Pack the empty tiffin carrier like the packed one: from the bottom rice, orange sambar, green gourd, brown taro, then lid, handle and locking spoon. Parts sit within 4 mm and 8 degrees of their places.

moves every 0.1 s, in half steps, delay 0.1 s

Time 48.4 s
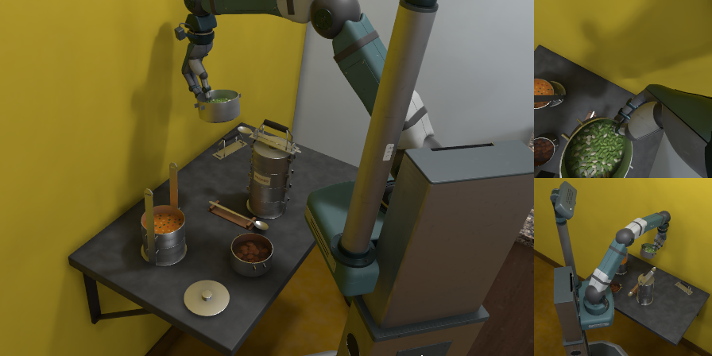C537 R471660541547577457443563553000t514539624i521555625m504555624e539585503

R441508388501472502500t501508498
R441506388502474503500
R441506388502474503500
R442506390501474502500
R445506395501476502500
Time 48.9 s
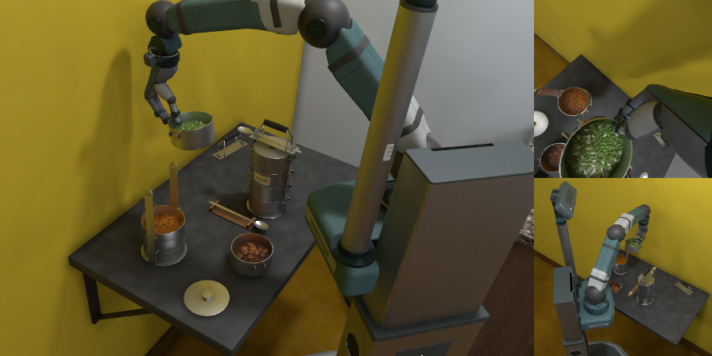C537 R455662512554579471431561538000t515539624i521555625m504555624e531586491

R452504408501478502500
R463502427501484502500
R473500449500490500500
R483500470500494500500
R493500488
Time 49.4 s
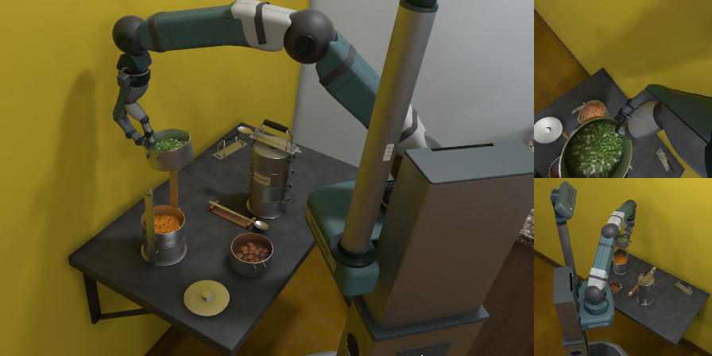C537 R446663495556580479425560528000t515539624i521555625m505555624e526590484

hold
hold
hold
hold
R499502494500498504500
R497504490501496511500
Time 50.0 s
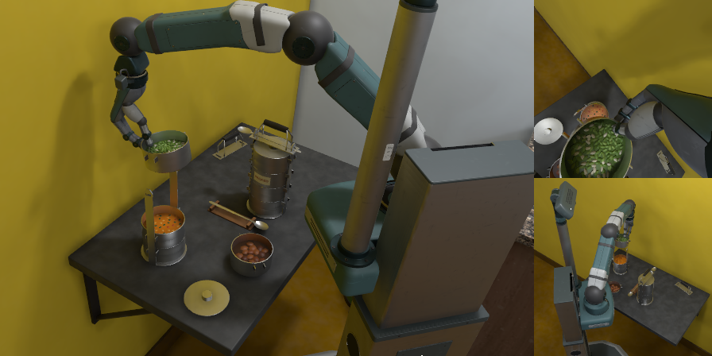C537 R446663495556580479425560528000t515539624i521555625m505555624e526589483

R495504487502496512500
R495506487502496512500
R493508488503496514500
R493510488503496514500
R495518491500496509500
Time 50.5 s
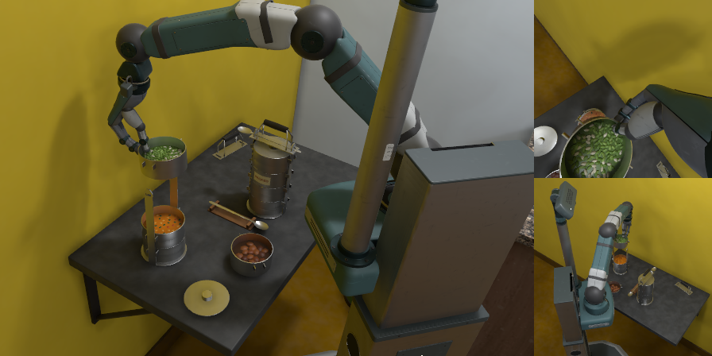C537 R443666491545588483416548526000t515539624i521555625m505555624e530585481

R497530495500498504500
R499538498
R502536499
R502536499
R500536500
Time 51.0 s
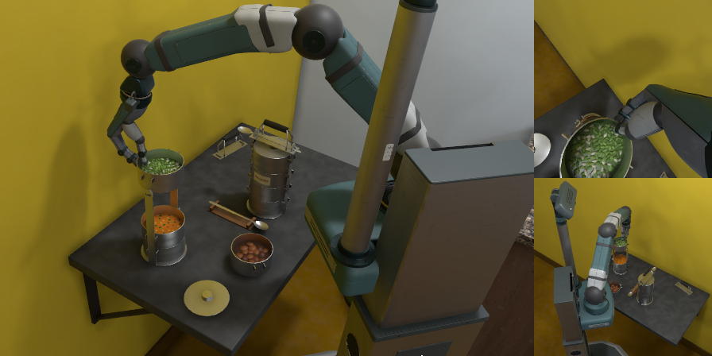C537 R443674491544588484415547526000t515539624i521554625m505555624e528586481

R500538500
R500540500
R502550499
R500560500
R500570500
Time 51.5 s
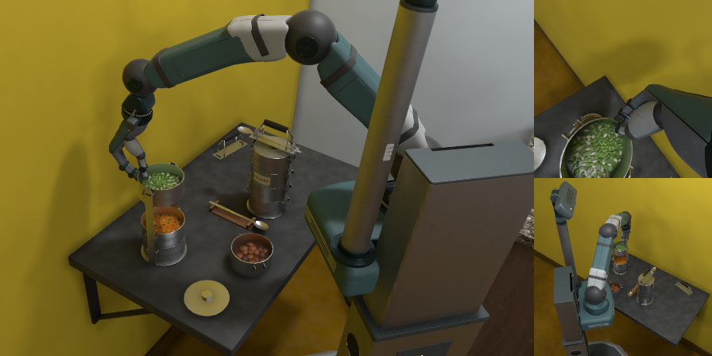C537 R443686491544588484415547526000t515539624i521555625m505555624e525590482

R501570502
R501558502
R500540500
R500524500
R502518499
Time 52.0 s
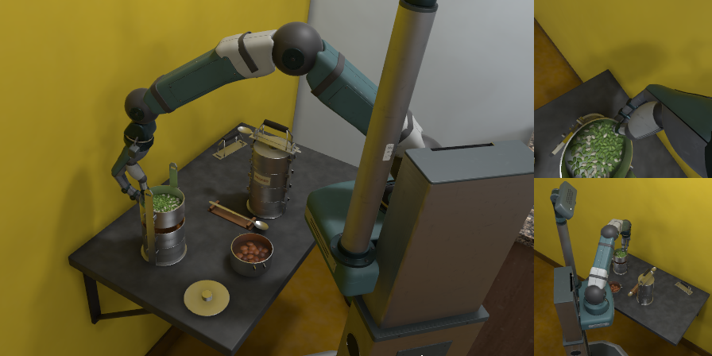C537 R443701491544588484415547526000t515539624i521554625m505555624e521596482

hold
R500502500
hold
hold
Rt502507497i500495498m500497499
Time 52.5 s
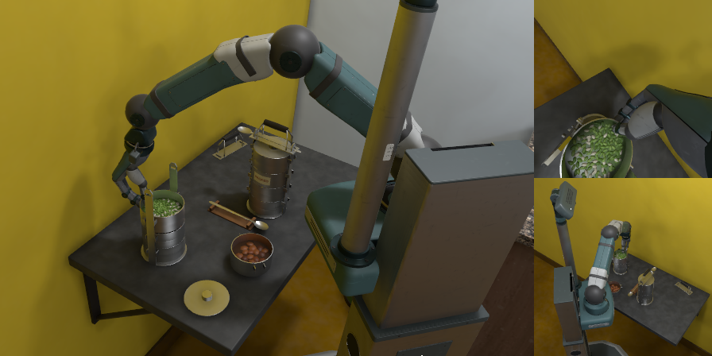C537 R443702491544589484415546526000t515539624i521554625m505555624e520597483

Rt502505498i500496499
Rt501504499i500497499m500498500
Ri500498499
Rt500504499m500499500
hold
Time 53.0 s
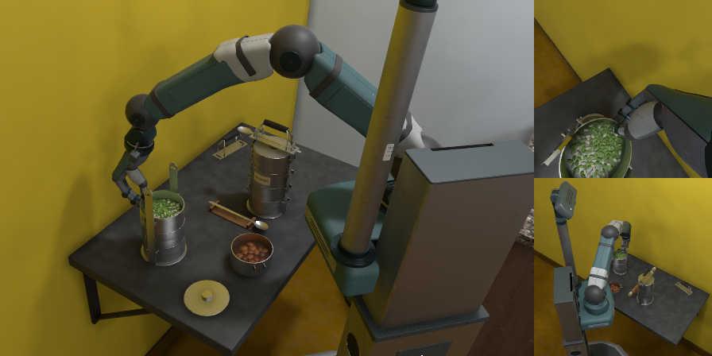C537 R443702491544589484415546526002t515538625i521555625m504555625e520597483

hold
R502500499500500500500t500502500i500499500m500499500
Rt500500501i500500501m500499500
Rt500498500i500502500m500502500
Rt500496500i500504500m500505500
Rt500489499i500511500m500512500
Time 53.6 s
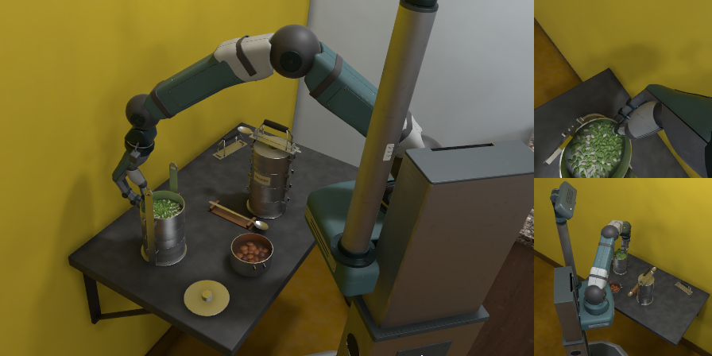C537 R443702491544589484415546526005t515536625i522557625m504556625e520596482

Rt500486499i500514500m500514500
Rt500489499
Rt500494500
hold
hold
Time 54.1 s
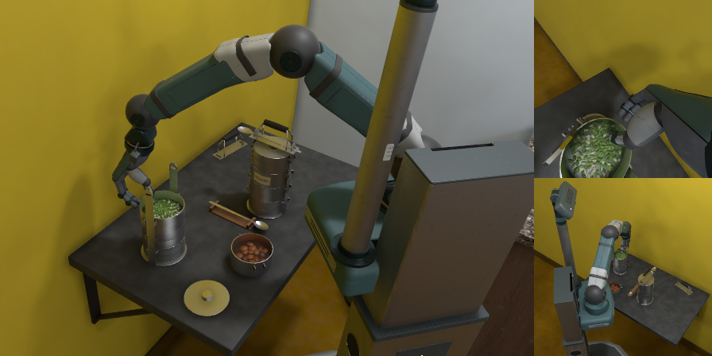C537 R443702491544589484415546526033t515523625i522571625m504570625e520596482

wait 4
R500488500
R500466500
R509444500500498500500
R525430495501494497500
R549426489502486495500
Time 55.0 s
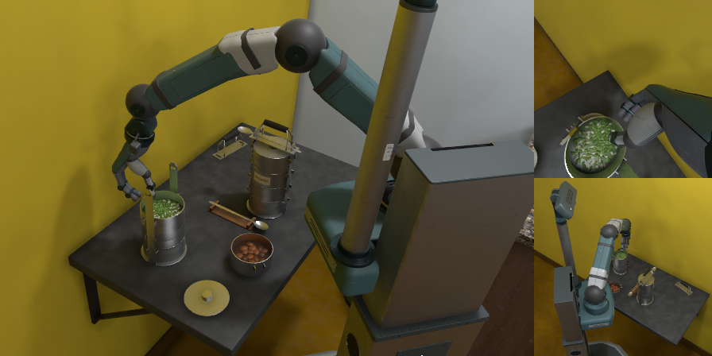C537 R445693490544588485415547524033t515523625i522571625m504570625e524591482

R574428481502480492500
R595440474501474490500
R608456467501470490500
R612484462501468490500
R613514459502466492500
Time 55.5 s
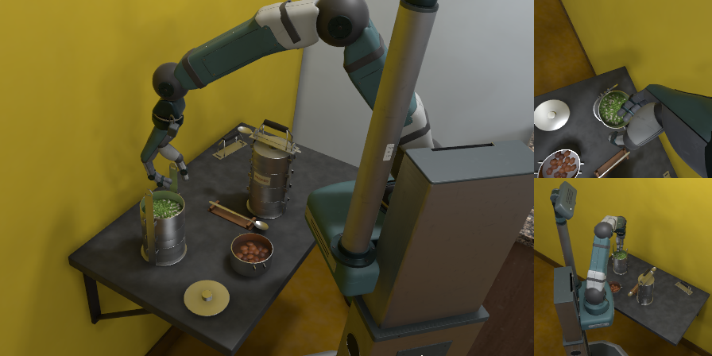C537 R469679484552585498415552505033t515523625i522571625m504570625e542574477

R604548464502466492500
R588578473501468490500
R570598481501470490500
R558606488501474493500
R550600490500478496500
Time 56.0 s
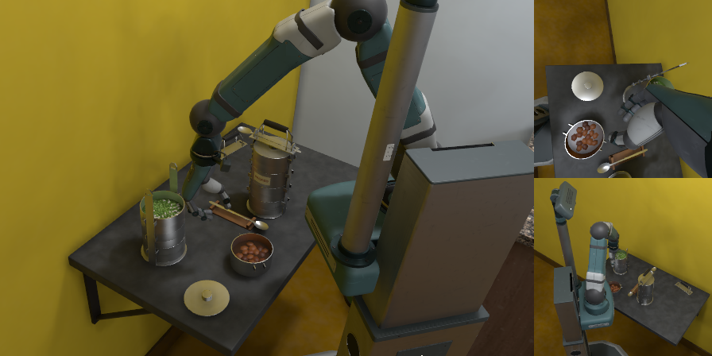C537 R490699477556582514420558482033t515523625i522571625m504570625e542574474

R542586492500480496500
R531568494500484496500
R523550496501490497500
R515530498500494500500
hold
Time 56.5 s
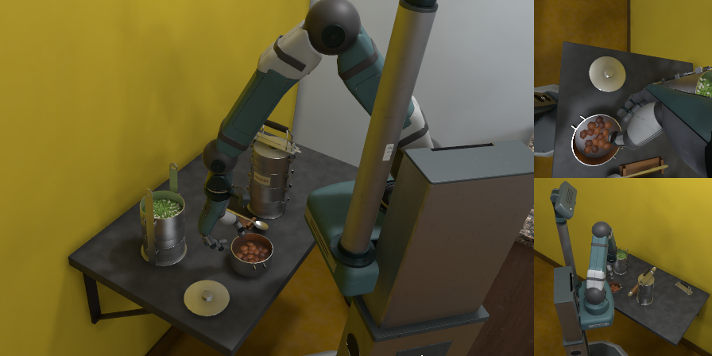C537 R498716476556580521425560472033t515523625i522571625m504570625e534580474

hold
hold
R500500500
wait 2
R500514500
R499530498
R499542498
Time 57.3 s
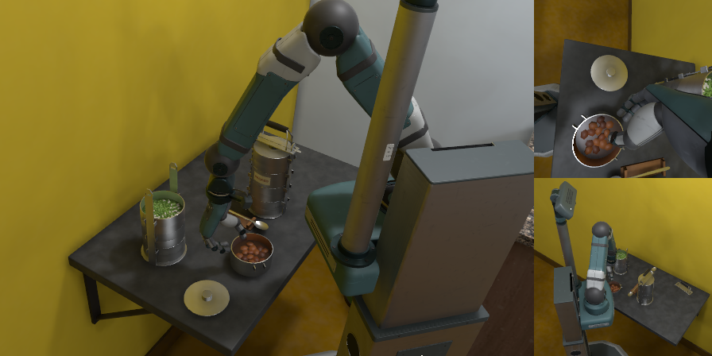C537 R498718476556580521425560472033t515523625i522571625m504570625e532582474

R500546500
R501542502
R501534502
R500520500
hold
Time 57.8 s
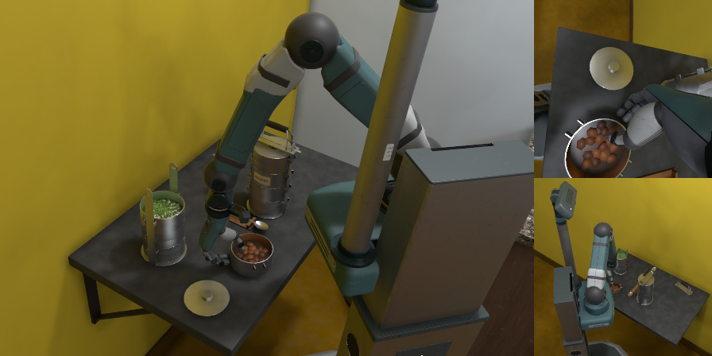C537 R498728476557580521425560472033t515523625i522571625m504570625e526588475

hold
hold
Rt500506500i500497501m500496501
hold
Rt500506500i500496500m500496500
Rt500505500i500494500m500494500
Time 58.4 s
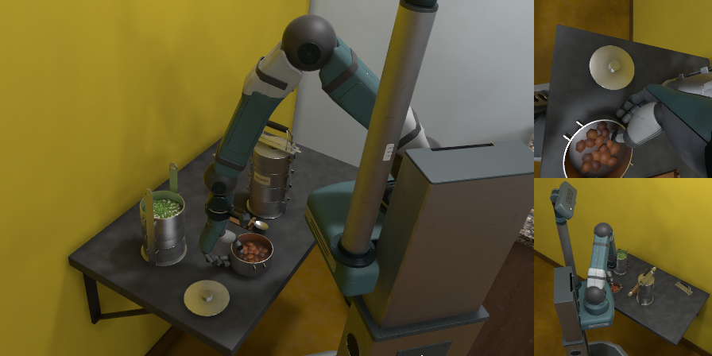C537 R498728476556580521425560472024t515528625i522568626m504567626e526588474

Rt500505500i500494500m500494500
Rt500504500i500495500
Rt500505500i500494500m500494500
Rt500505500i500494500m500494500
Rt500505500i500494500m500494500
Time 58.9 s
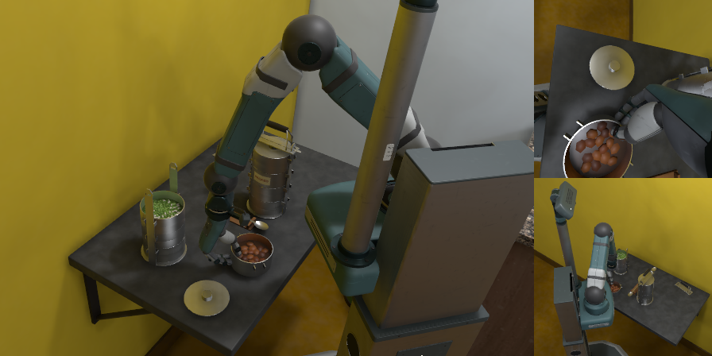C537 R498728476556580521425560472009t515535625i522559626m504559626e526588474

Rt500505499i499493499m500500499
Rt500500499i499493500
Rt500505499i499497499m500497499
Rt501509497i500495497m500495499
Rt501515495i500494496m500494498
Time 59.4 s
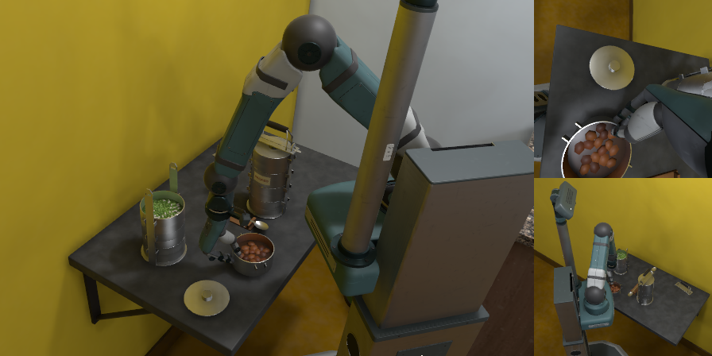C537 R498728476556580521425560472005t515534625i521554627m504556625e526588474

Rt501513496i500495497m500497499
Rm500496499
Rt501508498i499494498
Rm500496498
R500500500
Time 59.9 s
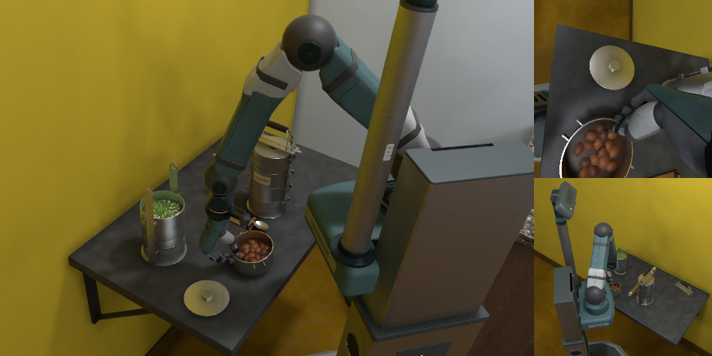C537 R498728476556580521425560472001t515539624i521555626m504555625e526588475

hold
Ri500493497
Rt501509497
hold
hold
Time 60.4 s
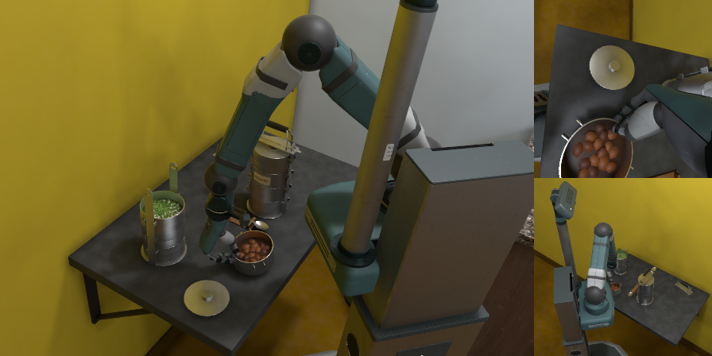C537 R498728476556580521425560472000t515539624i522554625m504554625e526588474

R500488500
R500468500
R494442501500504500500
R484422504500506500500
R474406508500510500500
